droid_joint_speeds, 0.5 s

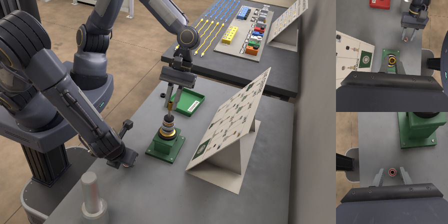R joints 4 38 -7 115 27 32 57, 409 -142 29, 0 50 -87, 100 0 0, 44. L joints -34 37 -26 88 30 58 87, 498 4 202, 0 -50 -87, -100 -1 0, 17. Torso joints 482. Base. Camera 715 -659 747, -25 73 -64, 92 38 8

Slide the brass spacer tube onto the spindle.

[0.04, 0.05, 0.02, 0.00, 0.02, -0.05, -0.05, 0.60, 0.07, 0.09, 0.05, 0.09, 0.06, -0.15, -0.12, 1.00, 0.000, 0.000, 0.000, 0.000]
